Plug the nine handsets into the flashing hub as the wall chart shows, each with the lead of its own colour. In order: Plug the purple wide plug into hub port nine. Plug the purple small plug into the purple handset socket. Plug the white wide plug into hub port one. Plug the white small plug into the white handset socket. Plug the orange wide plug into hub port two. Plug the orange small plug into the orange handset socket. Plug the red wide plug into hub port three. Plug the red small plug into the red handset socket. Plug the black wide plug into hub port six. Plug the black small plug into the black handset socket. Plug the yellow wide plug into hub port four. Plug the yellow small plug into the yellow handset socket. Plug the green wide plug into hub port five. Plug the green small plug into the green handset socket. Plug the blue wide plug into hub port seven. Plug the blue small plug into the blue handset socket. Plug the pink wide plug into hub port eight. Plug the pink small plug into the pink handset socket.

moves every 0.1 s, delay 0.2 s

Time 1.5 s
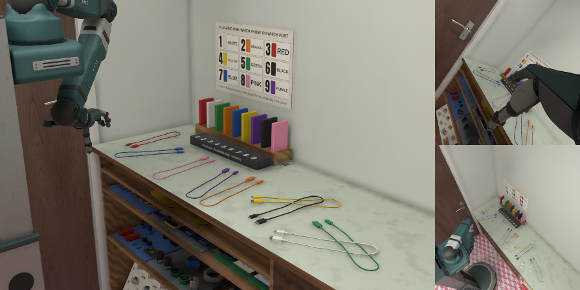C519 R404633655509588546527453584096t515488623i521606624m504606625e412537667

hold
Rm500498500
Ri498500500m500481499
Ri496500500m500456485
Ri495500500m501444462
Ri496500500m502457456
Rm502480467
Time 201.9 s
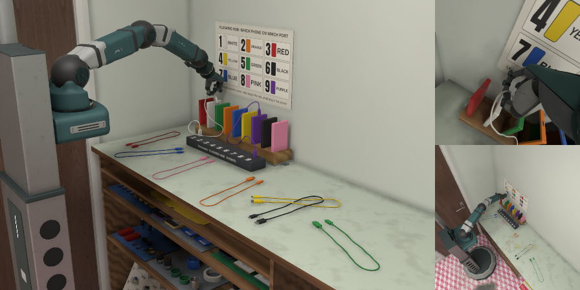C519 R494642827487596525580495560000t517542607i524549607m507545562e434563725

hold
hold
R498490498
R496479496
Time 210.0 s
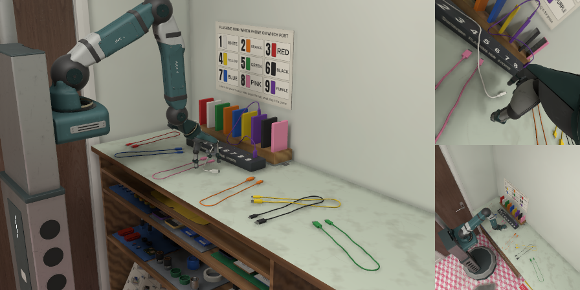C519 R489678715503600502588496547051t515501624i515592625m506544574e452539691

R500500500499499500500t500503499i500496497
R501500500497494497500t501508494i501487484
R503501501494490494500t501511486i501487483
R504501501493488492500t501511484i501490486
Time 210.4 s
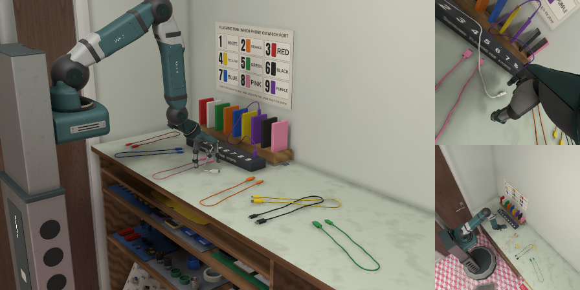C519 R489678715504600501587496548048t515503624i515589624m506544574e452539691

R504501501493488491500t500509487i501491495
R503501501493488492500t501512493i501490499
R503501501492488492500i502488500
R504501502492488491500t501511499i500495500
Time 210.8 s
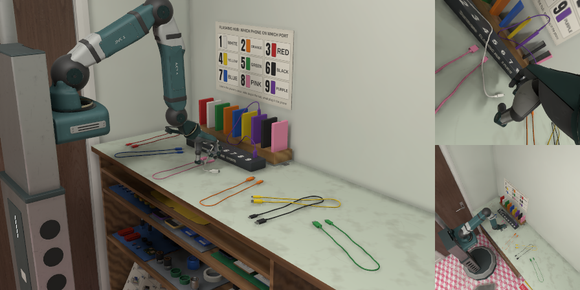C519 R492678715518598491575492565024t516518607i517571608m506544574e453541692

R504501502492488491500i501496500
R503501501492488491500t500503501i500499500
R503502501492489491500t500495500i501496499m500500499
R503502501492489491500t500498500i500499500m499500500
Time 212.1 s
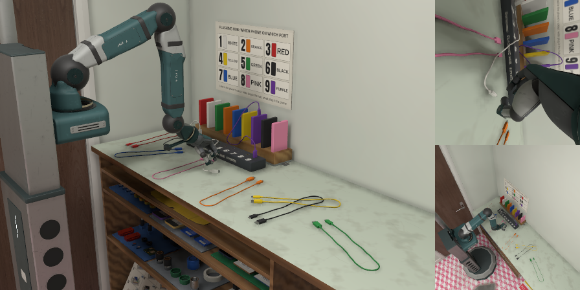C519 R496679716553583480541497591009t518529607i518563608m506543574e454546695

R502521499496498502500
R502521500496498501500
R500516500
R500512500499499500500
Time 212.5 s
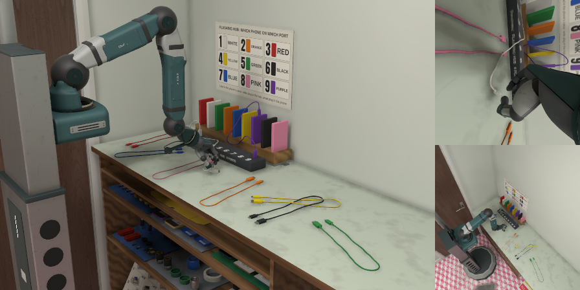C519 R497684716552583478539500592008t518530607i518563608m506544574e456550696

R500509500
R500505500
Rt500505500i500496501
hold
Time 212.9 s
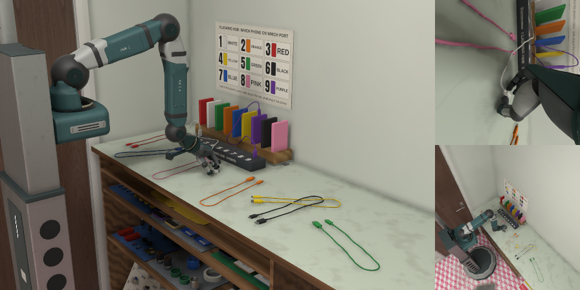C519 R497689716552582477538502593008t518530606i518563607m506544574e457555697

Ri500496501
Ri500495500
Rt500502500
Ri500495500
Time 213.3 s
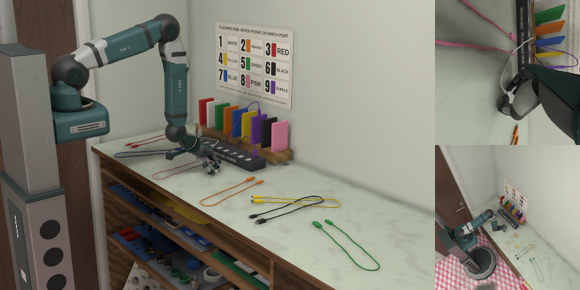C519 R497689716552582477538501593002t517535606i518561608m506544574e457555697

Rt500497500i500496501
Ri500496501
Rt501498500i500500501
Rt500503499i500499499m500500499
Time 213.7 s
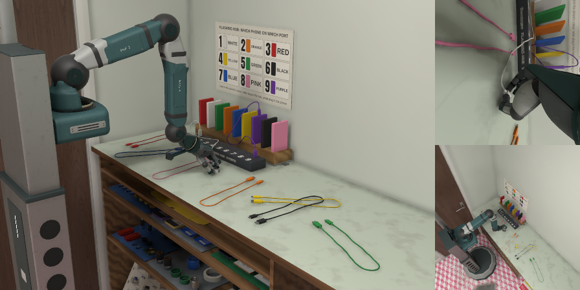C519 R497689716552582477538501593000t517535606i519557607m506544574e457555697

Rt501505499i501498499m500500497
hold
R499503498500501501500i500498500m500500497
R499503498503505505500m500500497
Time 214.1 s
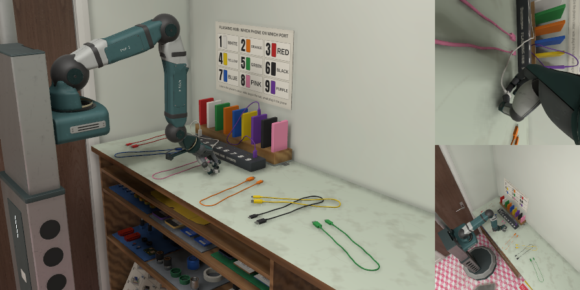C519 R497689716552582477538502593000t517535606i519556607m506544573e457555697

R499503498506510508500t500501499m500500497
R500503498508512509500i500497499m500500497
R500503498508513510500m500500497
R500502498508513510500m500500497
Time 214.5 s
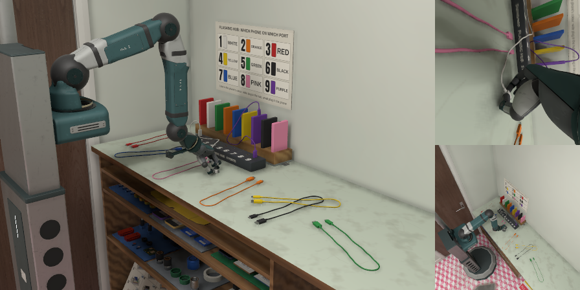C519 R497689716544587478547499589000t518537605i519556607m506544569e457554696

R500502498508513509500
R500502498508514509500i500498500m500501498
R500501498508514509500
R500501498508514509500
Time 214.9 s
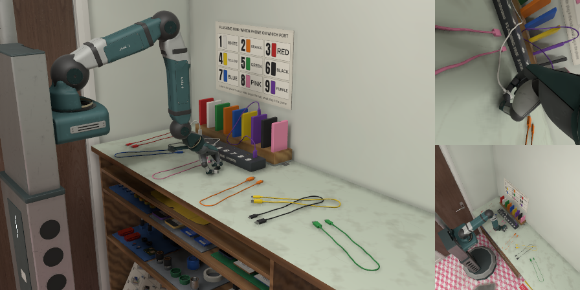C519 R497690716529594482561497579000t517536605i519556606m506544566e457552695

R500501499508514509500
R500501499507514509500
R500501499507514508500
R501501499507514508500
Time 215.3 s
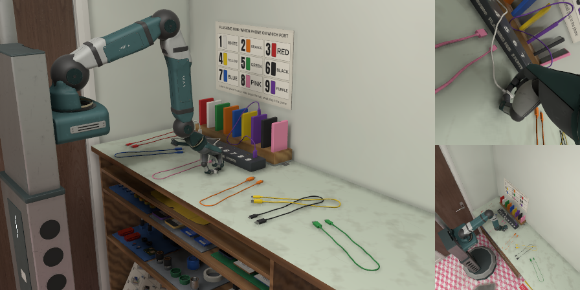C519 R496690716513598489576497565000t517536605i519555607m506545565e457551694

R501500499507514508500
R500499499504509505500
R500499499
R500498499t500501501m500500501
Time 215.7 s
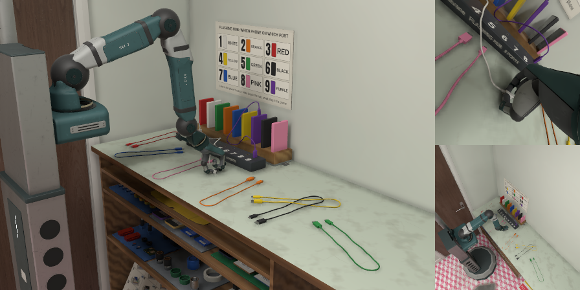C519 R496690716499600499589502546000t517536605i519555607m506545565e458550692

Rm500499502
R500499500
R500499500t500502499m500499502
R500497500
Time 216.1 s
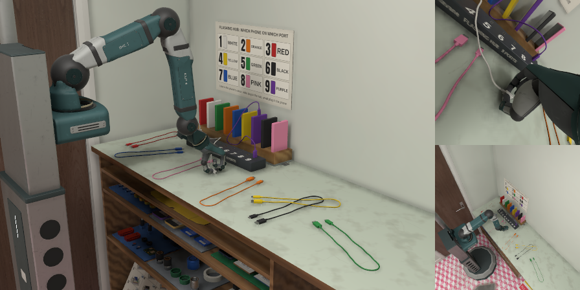C519 R495690715498600499589502545000t517536606i519555607m506544565e458550692

R500496500
R500497500
hold
hold
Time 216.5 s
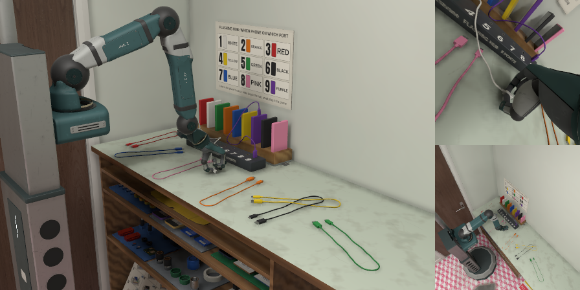C519 R495688716498600499589502545000t517536606i519555607m506543567e457549692

R501485500
R503470500
R506464500499499499500
R510465500499499498500
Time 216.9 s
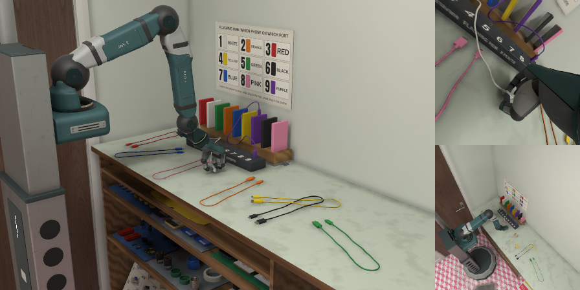C519 R496684716498600499589502545000t517536606i519555607m506543567e455543691

R514465500499498498500
R517465500498498498500
R518466500498498498500
R520468500498497498500
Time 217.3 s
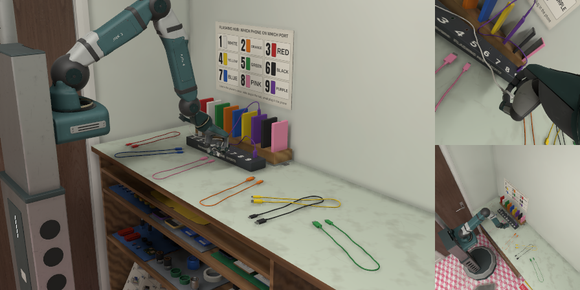C519 R501669716501600497588500547000t517536606i519555607m506543567e449532686

R524473500497497497500
R529479500496496496500
R533487500496496496500
R536494500496495495500
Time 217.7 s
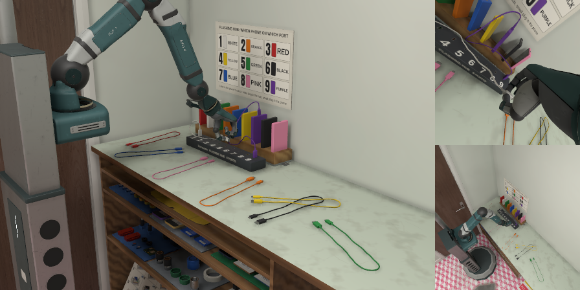C519 R509657716505600494586499550000t517536606i519555607m506543567e446527684

R537500499495495495500t501502500i500498499
R537504499495495495500i501497499
R533513499496496495500t501503499m500501499
R527521500497496495500i501496498m500501498
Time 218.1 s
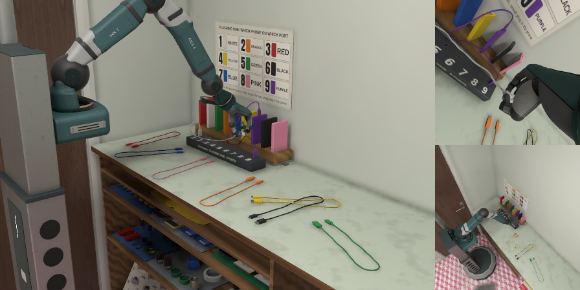C519 R524654716512599488582497557000t517536606i519555607m506543567e449530683

R518529500498497497500
R509535500499499498500m500500497
R503536500t500504498m500501498
R500532500m500501498
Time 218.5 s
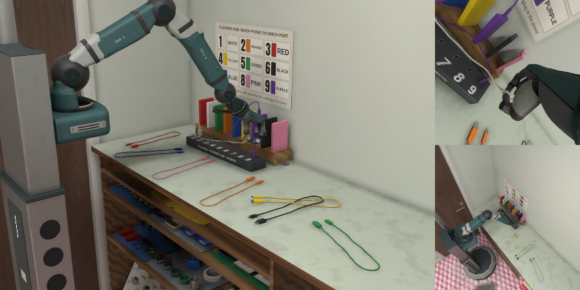C519 R536662716518597484579496561000t518537606i519555607m506544566e456541684

R500526500t500502499i500497499
R500521500i500498499m500499502
R499516500m500499503
R499514500m500499503
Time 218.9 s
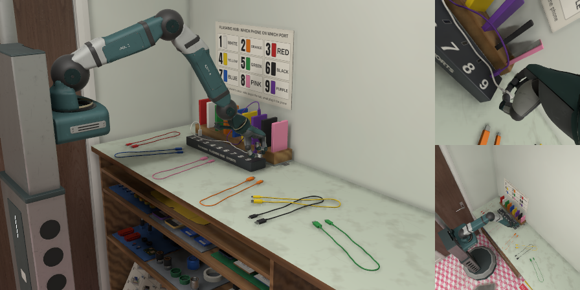C519 R537677716519597484579495561000t517537606i519555607m506545563e462553686

R500512500m500500503
R500510500
R500507500
R500502500
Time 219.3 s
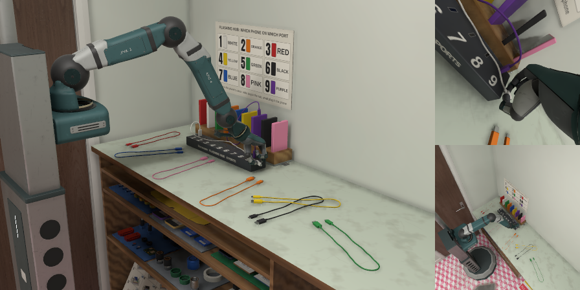C519 R537682716519597484579495561000t517537606i519555607m506544566e463557686

R500493499
R500484499
R500479499
R500480500
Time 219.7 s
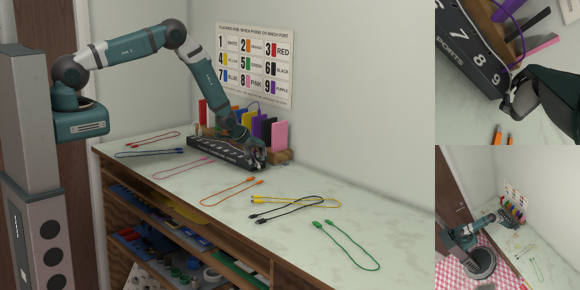C519 R537682715519597484579495561000t517537606i519555607m506544568e463555686

R500488500
R500496500
hold
hold
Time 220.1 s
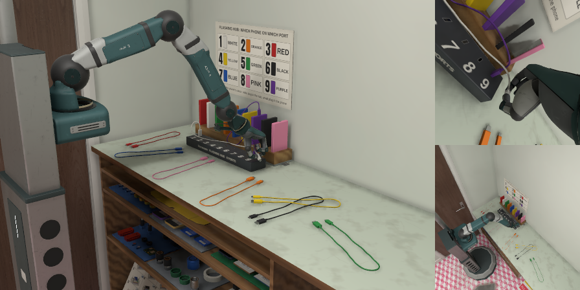C519 R537675715519597484579495561000t517537606i519555607m506544568e461551685

R500484500t501503499i501496498
R500467500t501506498i501494497m500500498
R499454499t501507497i501493496m500500497
R496451496500501501500t501506497i501494496
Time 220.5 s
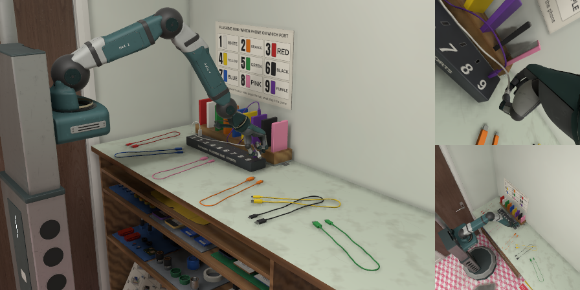C519 R537668715519597484579494561000t518537606i519555607m507544567e459546685

R485455488501503502500i501493496m500500497
R473466479503506502500t502508496i502492495m500501498
R464481472505509503500t501510495i502491494
R459496468505511504500t501511494i502489493
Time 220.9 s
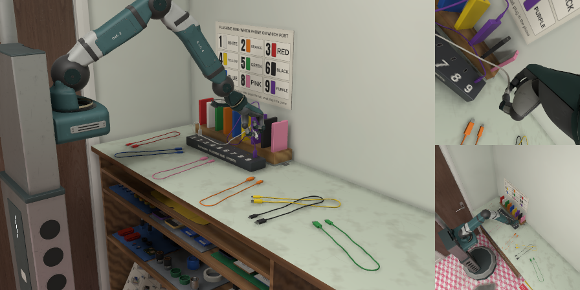C519 R532652712517597485581495559000t518537606i519555607m507544564e452534681

R458509467505511504500t501512493i502488492
R459517468505511503500t502513492i502487491
R461522468505511503500
R462525469504511503500t502512494i502489493m500500499
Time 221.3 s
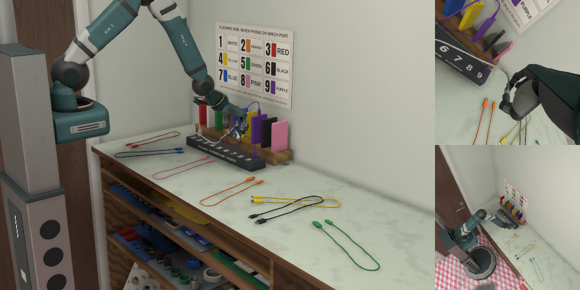C519 R513652697511599492590494543000t517537606i520554607m507545563e445522674

R462527470504511503500t501508496i501492495
R463527470504511503500t501506497i501494496
R467523472504511503500
R472519475504510502500
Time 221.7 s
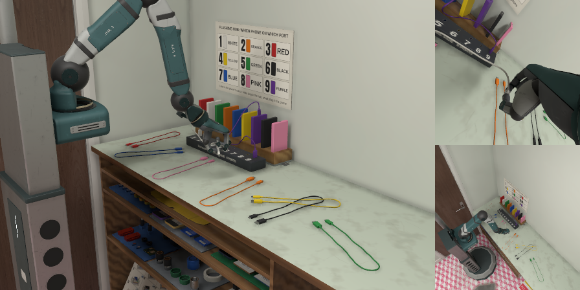C519 R496663685506600497596495528000t517537606i519555608m507545562e449525671

R480514477502508501500
R489508479501507501500
R496504480500506501500
R500501483500505500500
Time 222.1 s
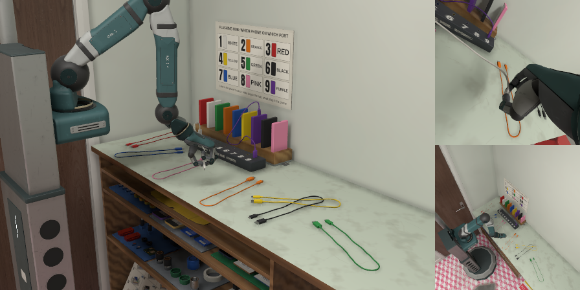C519 R487669675504600500599496515000t517537606i519555607m507545562e453530667

R501500489
hold
hold
hold
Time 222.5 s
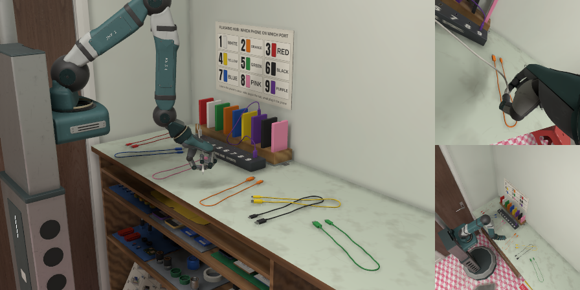C519 R487670671504600500599496510000t518537606i519555607m507545562e454530664

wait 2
R500499497500501500500
R500499495500502500500
R500500493500502500500
R500500493500502500500
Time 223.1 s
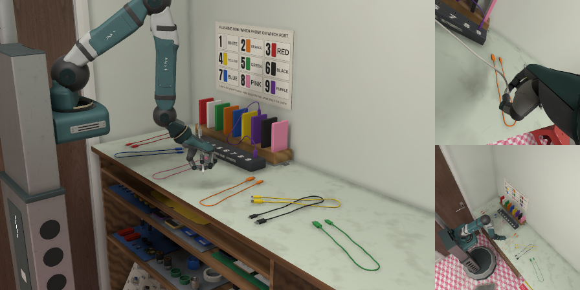C519 R487669670504600500599496510000t518537606i519555607m507545562e454530663

R500500496
hold
hold
hold
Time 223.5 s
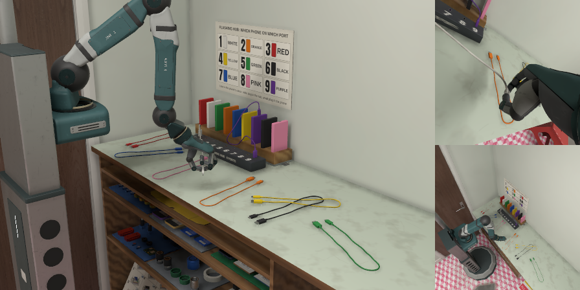C519 R487669668504600500600496508000t518537606i519555607m507545562e454530662

hold
R500500500
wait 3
R500500497500501500500
R500500496t501505498i501495497
R500500502500499500500t501504498
R500500510500497500500
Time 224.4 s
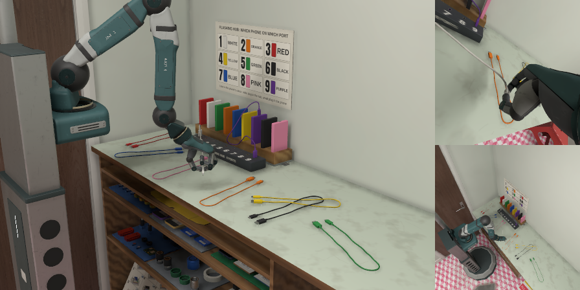C519 R487669667504600500600496507000t518537606i519555607m507545562e454530661

R499503514500496500500i501496497
R499507513500497500500
R500515507t500504499
R500521501
